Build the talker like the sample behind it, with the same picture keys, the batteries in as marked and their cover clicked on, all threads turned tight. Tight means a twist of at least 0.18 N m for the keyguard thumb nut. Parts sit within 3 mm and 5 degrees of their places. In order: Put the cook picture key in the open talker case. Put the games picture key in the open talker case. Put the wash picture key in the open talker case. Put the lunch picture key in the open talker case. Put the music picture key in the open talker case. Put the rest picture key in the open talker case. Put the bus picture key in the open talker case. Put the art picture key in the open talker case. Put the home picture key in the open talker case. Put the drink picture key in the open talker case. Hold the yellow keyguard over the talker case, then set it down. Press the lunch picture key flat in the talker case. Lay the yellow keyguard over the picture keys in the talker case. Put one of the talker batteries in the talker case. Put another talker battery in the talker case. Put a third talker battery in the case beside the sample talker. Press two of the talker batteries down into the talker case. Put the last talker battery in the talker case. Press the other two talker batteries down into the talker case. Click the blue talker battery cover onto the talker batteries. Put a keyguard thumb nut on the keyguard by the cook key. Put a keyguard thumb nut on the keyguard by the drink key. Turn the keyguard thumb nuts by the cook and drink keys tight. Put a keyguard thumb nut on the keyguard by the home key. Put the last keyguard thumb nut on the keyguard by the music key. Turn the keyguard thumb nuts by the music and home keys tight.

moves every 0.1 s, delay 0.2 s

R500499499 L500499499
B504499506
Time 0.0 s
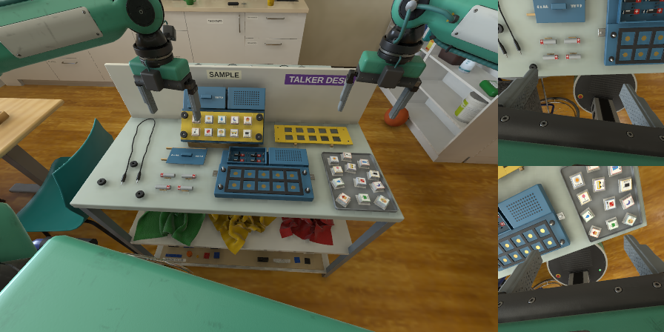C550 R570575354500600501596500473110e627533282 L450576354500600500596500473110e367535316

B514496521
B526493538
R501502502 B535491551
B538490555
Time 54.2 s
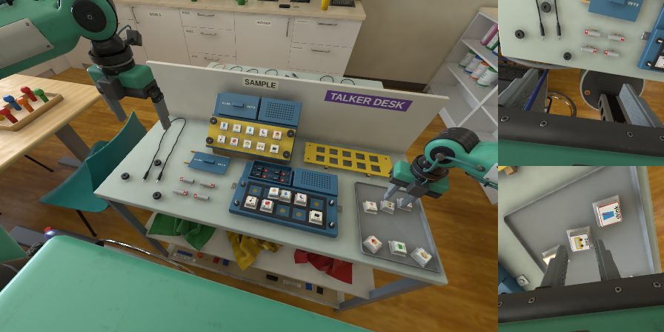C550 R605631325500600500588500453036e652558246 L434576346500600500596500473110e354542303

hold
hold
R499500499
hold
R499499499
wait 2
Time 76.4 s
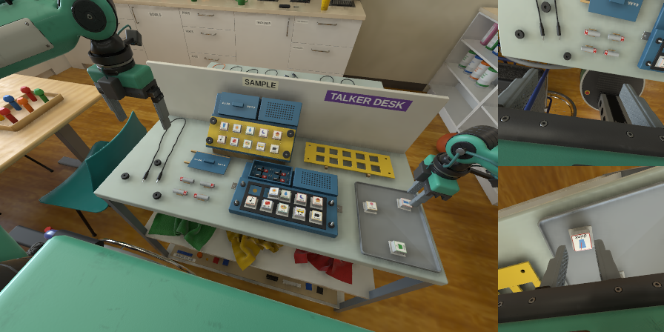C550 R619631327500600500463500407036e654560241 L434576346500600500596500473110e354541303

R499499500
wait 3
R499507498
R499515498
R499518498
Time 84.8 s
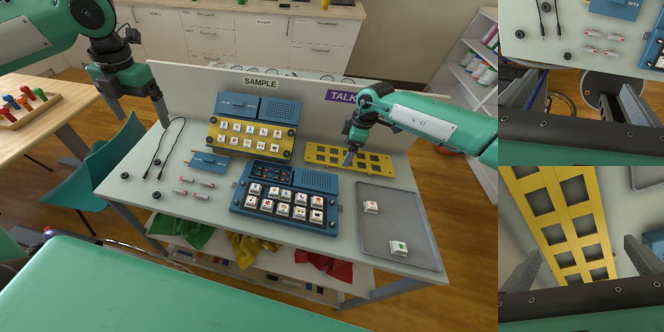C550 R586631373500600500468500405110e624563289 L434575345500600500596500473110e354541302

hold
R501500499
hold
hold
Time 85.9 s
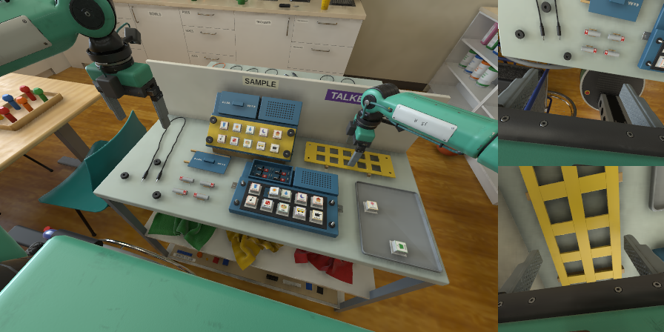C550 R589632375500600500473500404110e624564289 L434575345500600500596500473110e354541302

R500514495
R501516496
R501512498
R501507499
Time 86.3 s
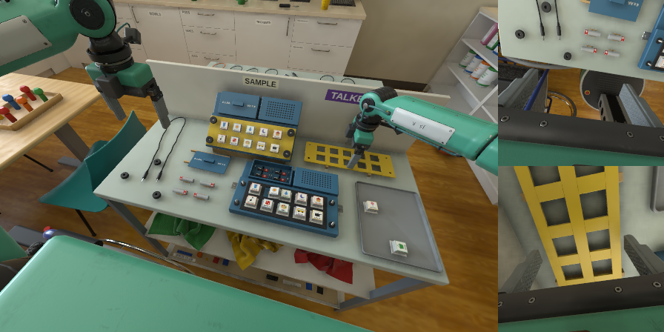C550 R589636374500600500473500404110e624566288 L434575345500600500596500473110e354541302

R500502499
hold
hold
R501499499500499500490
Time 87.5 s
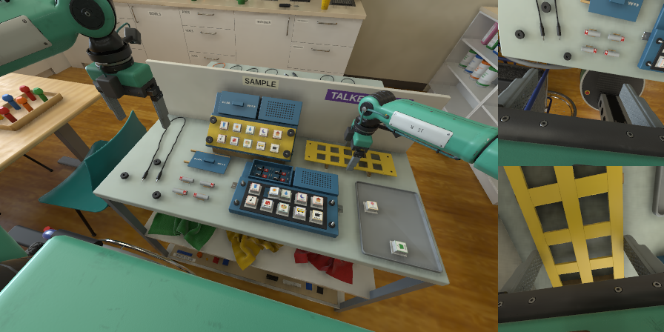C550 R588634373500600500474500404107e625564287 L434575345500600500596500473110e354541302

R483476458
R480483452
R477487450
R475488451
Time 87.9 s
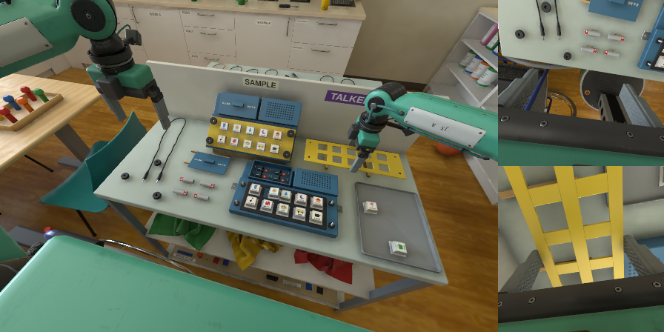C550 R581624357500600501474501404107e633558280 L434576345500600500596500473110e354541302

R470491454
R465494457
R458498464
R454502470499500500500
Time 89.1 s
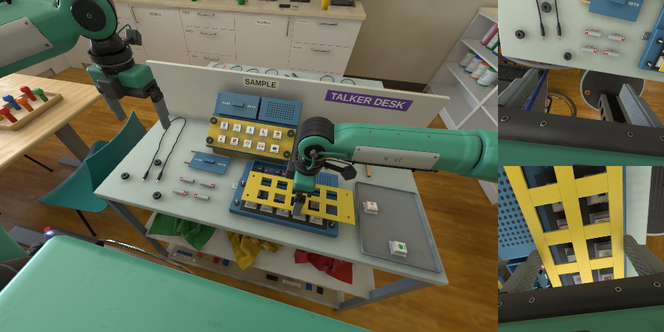C550 R528627326500600500474500404107e616561296 L434576345500600500596500473110e355541302

R493500498
hold
hold
R501499499
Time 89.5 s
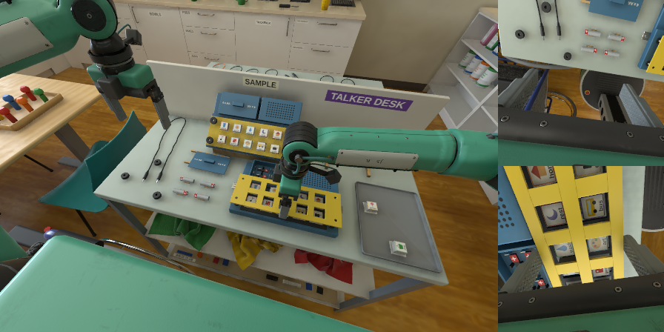C550 R524628326500600500474500404107e612562298 L434576345500600500596500473110e355541303

hold
hold
R501499499
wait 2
R501504499
R501509500
R501511500
R501510499
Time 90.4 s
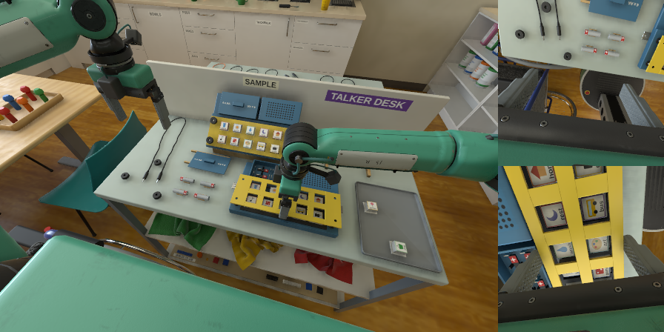C550 R524631326500600500474500404107e612563298 L434576345500600500596500473110e355541303

R501512498
R501513498
R501514498
hold
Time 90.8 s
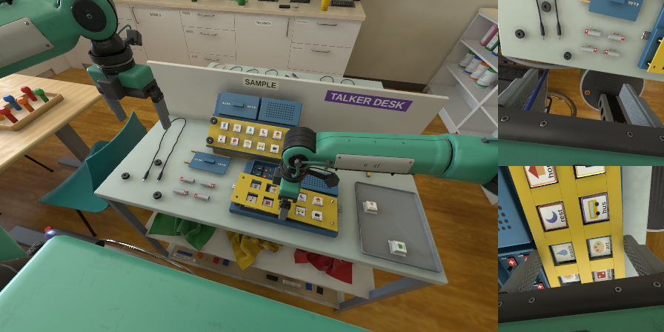C550 R524633327500600501474501404108e612565299 L434576346500600500596500473110e355542303

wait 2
R501502498
R501496498
R501490498
R501486498
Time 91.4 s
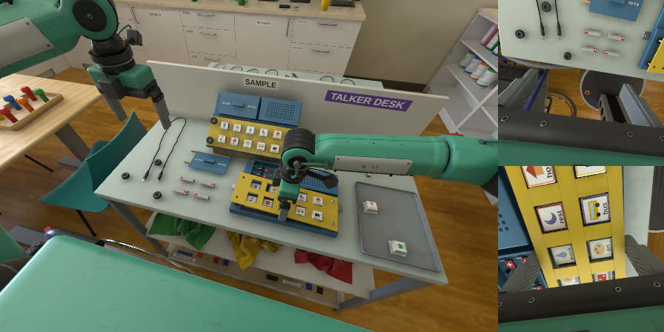C550 R524633326500600501474501404107e612565298 L434576346500600500596500473110e355541303

R501490498
hold
hold
hold
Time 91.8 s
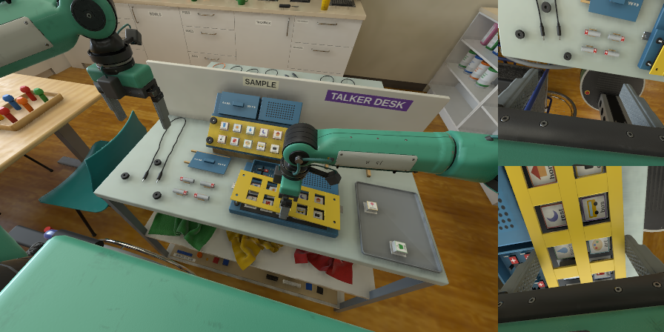C550 R524629326500600500474500404107e612563298 L434576345500600500596500473110e355541303

R500502499498500497500
R500505499496500494500
R500506499497500494500
R501506500498500496500
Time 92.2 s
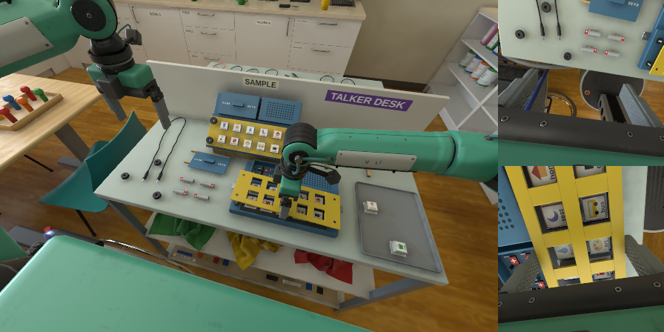C550 R524630326503600498474499404107e609563300 L434576345500600500596500473110e355541303

R501508499
R501509499
R501512498
R501513499
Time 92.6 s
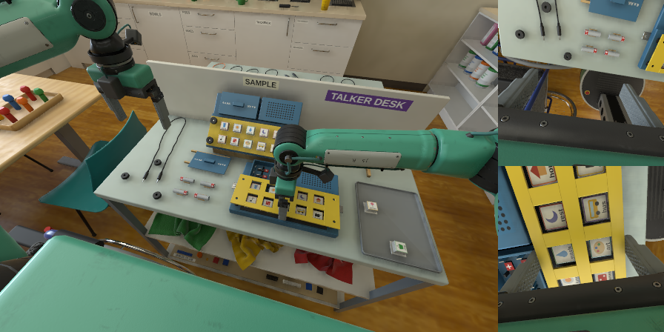C550 R524633326508600495473498404108e607564301 L434576345500600500596500473110e355541303

R501514499
hold
hold
hold
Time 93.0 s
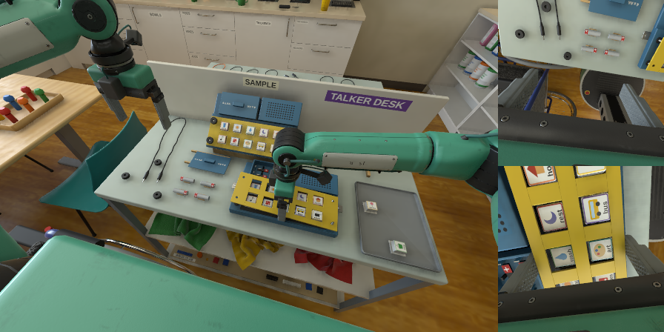C550 R524635327508600495473498404107e607565302 L434576346500600500596500473110e355541303

R502501498
R502495498
R501489498
R501486499
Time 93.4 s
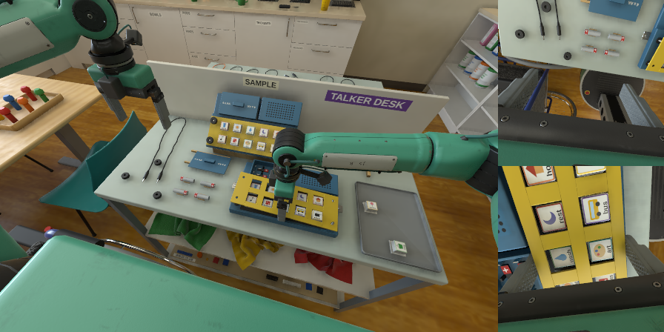C550 R524635326508600495473498404107e607565301 L434576346500600500596500473110e355541303

R501490498
hold
hold
hold
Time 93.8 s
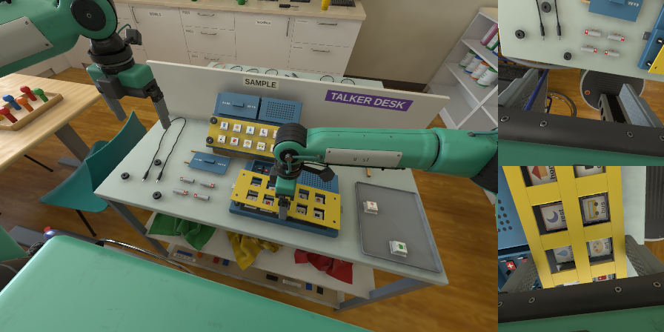C550 R524631326508600495473497404107e608563301 L434576345500600500596500473110e355541303

R508488501 L510504497500505500460
R519478502 L520510495500510500460
R536479504500500499500e524484485 L529514494500515500460
R549487505e532487478 L533516494500517500460
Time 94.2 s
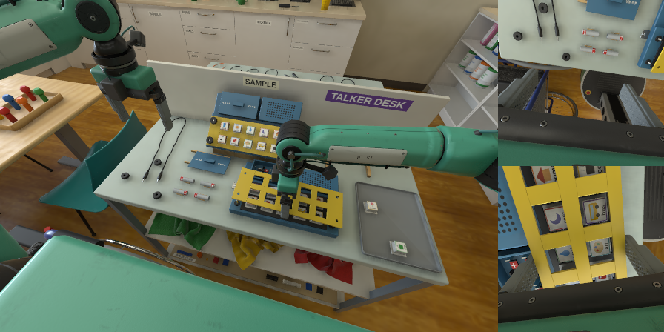C550 R528627327508600495473498404107e611560299 L438578345500600500594500466089e357541305

R554490507500500499500 L535517494500518500466
R555491507500500499500 L535518494500518500500
R553492510500500498500 L534517494501518500500e523495524
R551494515 L534517494501518499500e524495523
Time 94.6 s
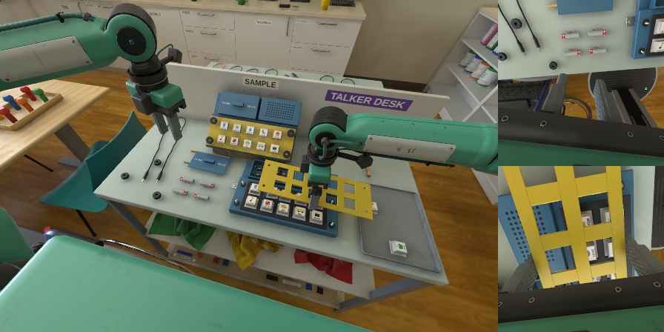C550 R549622329509599495474498404107e625556288 L452586343499600499582500443036e364539314

R547498524501500498500 L534517493500519499500e526498524
R541502534501500498500 L534518494500519500500e528500525
R531507542 L534518495500518500500e531501525
R522510547501500498500 L534518494500518499500e531503523
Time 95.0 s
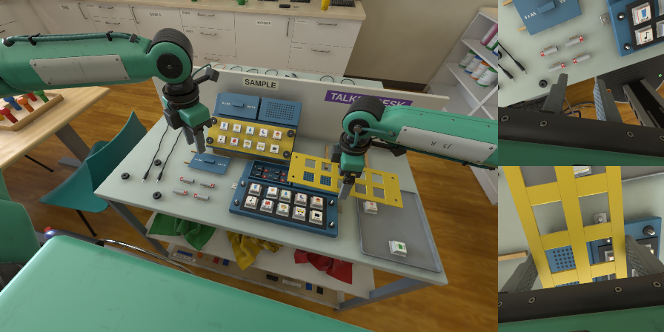C550 R569622339512599495474498404107e632555281 L466594341499600500564500423036e375538325

R516512550501500498500 L534518494500518499500e531504522
R514513550501500498500 L533517493500518500500
R519516547 L533517494500518500500
R525518540501500498500 L534518494500518499500
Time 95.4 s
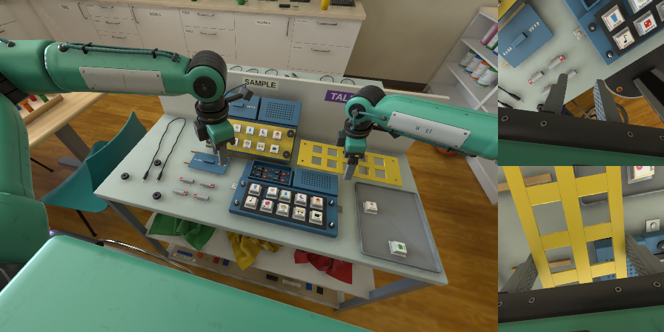C550 R578627360514599495473499404107e625558288 L481602338499600500541500409036e389539334

R525518529 L534518494501518499500
R519515518 L533518494501518500500e535508516
R511515509 L532519493500518500500e535508514
R504514503 L531521494500518499500e534511512
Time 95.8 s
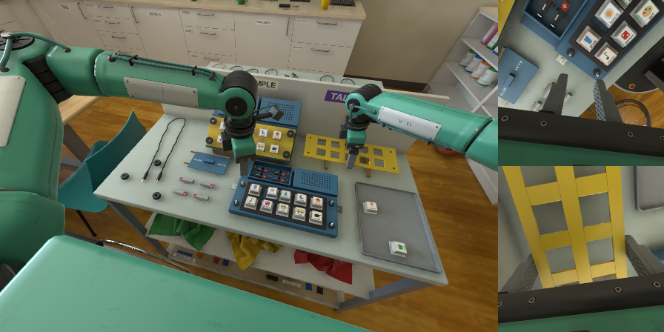C550 R588634373515599495473499404107e619562292 L495610336500600500515500401036e403542341

R499514500 L530523495500518499500e532514511
R498513499 L528523495500518500500e533513509
R499509499 L524521495501516500500
R500503499501500500510 L519518496501513499500
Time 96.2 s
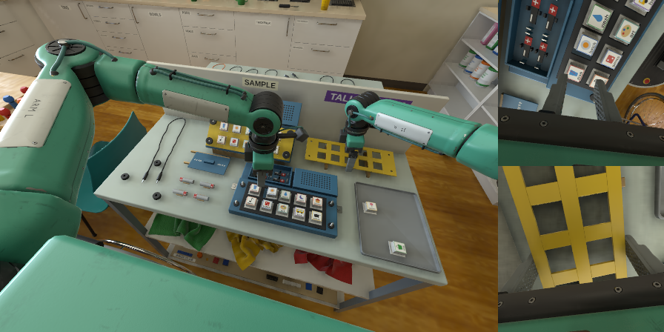C550 R589641374515599495473500404107e618565293 L508620334500600500488500401036e418547345

L513512498500509499500
R498499499500500500500 L507508498500505500500
L503503498500502500500
hold
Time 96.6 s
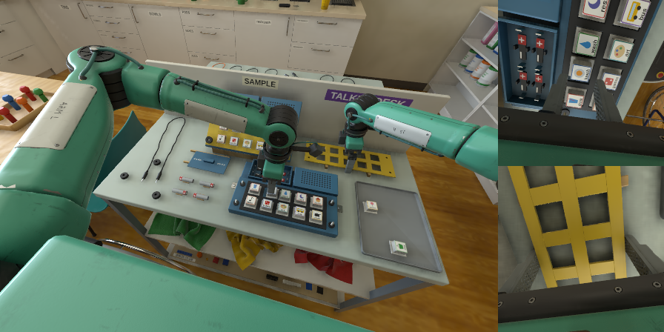C550 R589641374516599496473500404110e618565293 L514625333500600500474500403036e425550347

hold
hold
hold
R499498499
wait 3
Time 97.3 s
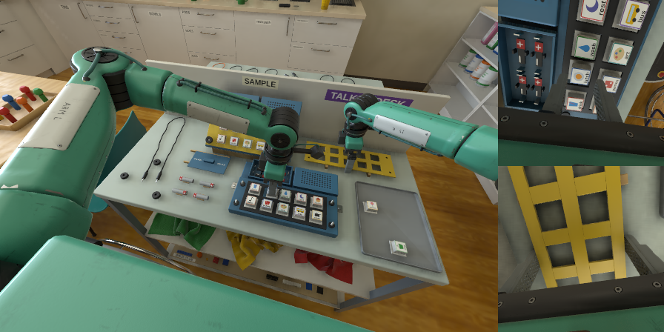C550 R589641374515599496473500404110e618565293 L514625333500600500474500403036e425550347

R499497499501500505500 L500502500499500496500
R500495499502500509500 L499505500499499492500
R501495500503500510500 L499507499498499491500
R500495500503500509500 L499508499498499492500
R500497500502501506500 L501512499499499495500
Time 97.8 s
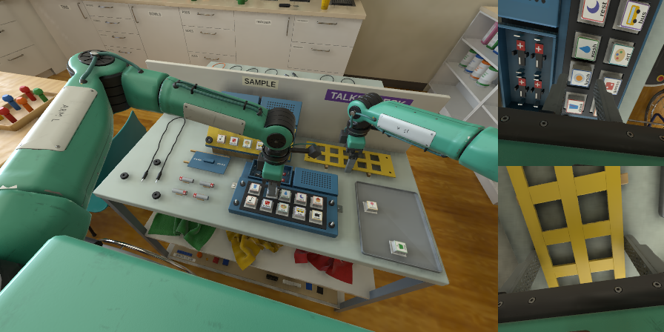C550 R589640374507600498474500404110e621566290 L514627333507600499475501403036e420553346

L501515499
L501510499
hold
L500499499
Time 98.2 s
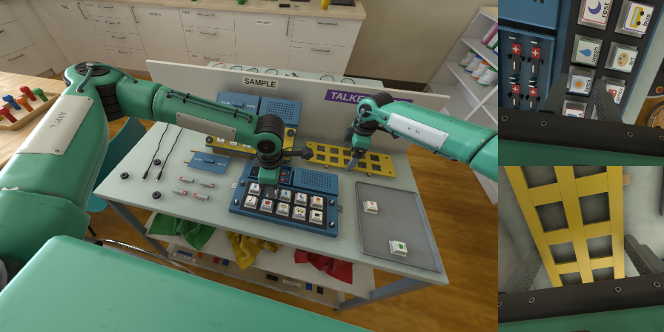C550 R589639374500600500473500404110e623567289 L514632333513599497476500403036e418558346

R499498498500500500490
hold
R500499499
hold
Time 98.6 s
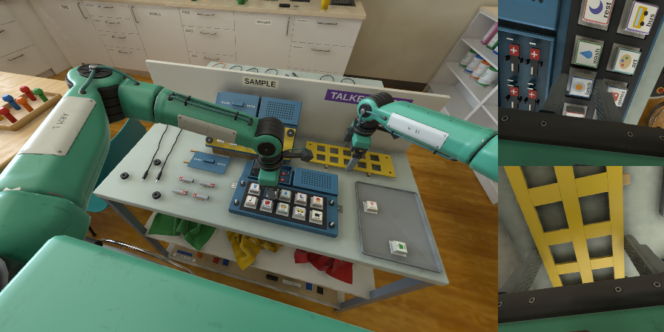C550 R589639374500600500473500404108e623567289 L515632333513599497476500403036e418558346

L499499499500500500484
R499499499500500500504
hold
hold
hold
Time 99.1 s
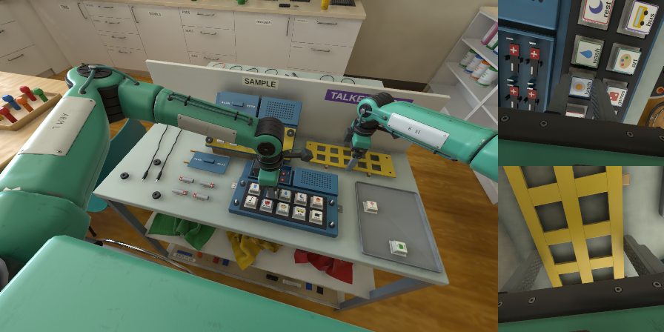C550 R589639374500600500473500404107e623567289 L515632333513599497476500403027e418558346

R500499499 L499495499501501502500
L497492499501501505504
L496492500502501509500
L495495501503501510500
L497497500502500507500
